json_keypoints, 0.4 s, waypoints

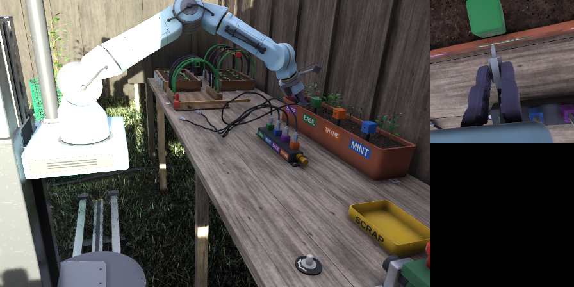R 798 -53 142, 57 2 -82, 1 -100 -2, 13. Base. Camera 159 -1092 448, 27 89 -37, 96 -28 3
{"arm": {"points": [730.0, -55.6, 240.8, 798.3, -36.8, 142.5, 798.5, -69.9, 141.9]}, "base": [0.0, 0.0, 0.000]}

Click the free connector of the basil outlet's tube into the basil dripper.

{"arm": {"points": [729.9, -55.6, 240.8, 798.2, -43.2, 142.4, 798.4, -63.5, 142.1]}, "base": [0.0, -0.2, 0.001]}
